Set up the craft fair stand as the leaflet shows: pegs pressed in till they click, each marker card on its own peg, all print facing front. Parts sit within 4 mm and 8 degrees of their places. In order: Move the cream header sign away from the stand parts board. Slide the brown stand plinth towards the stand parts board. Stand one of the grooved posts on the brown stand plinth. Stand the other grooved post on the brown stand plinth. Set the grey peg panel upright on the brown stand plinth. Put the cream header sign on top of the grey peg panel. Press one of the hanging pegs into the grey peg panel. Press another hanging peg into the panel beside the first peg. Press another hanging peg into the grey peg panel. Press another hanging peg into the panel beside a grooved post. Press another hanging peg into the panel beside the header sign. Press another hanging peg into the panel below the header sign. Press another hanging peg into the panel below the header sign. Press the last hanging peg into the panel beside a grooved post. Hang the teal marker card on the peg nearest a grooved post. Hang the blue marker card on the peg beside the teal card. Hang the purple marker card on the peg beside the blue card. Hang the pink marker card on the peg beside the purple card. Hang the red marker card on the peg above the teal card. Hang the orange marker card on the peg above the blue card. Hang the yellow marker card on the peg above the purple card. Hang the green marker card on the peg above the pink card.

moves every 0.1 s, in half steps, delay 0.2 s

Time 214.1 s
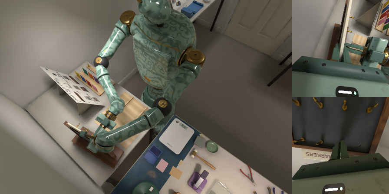C560 R429734318445522419582531453005e429701426 L428725313449581528548501587008e516678337

hold
R502502501502500501517
hold
hold
hold
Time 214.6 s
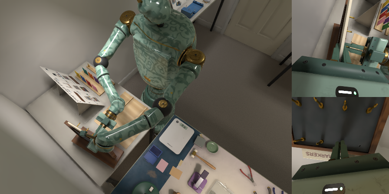C560 R429734319445522419582532453022e429702426 L428725313449581528549501587008e516678337

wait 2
R501500503
R513502522
R522504546501500498500e476514527
R521506567504502495500e467516539
R511512580507502492500e460518551
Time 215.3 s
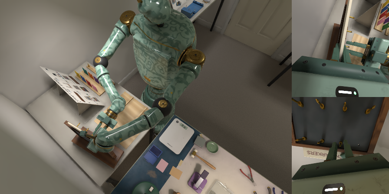C560 R431734322445523419582532453022e426704429 L428725313449581528549501587008e516678337

R489518591513504488500e451514562
R468522595518506483500e447508571
R458524598521508480500e448502574
R458524599523508481500e451496577
R460526598523506481500e455492579
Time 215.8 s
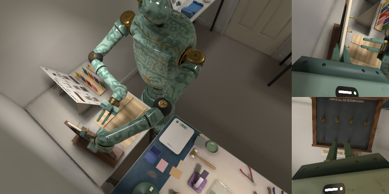C560 R429738346446537424584528454022e413706446 L428725313449581528549501587008e516678337

R458524598521508480500e459486580
R458524598521508480500e463482580
R460524600523508479500e466478583
R460522600523508479500e470474585
R460522600523508479500e476470585
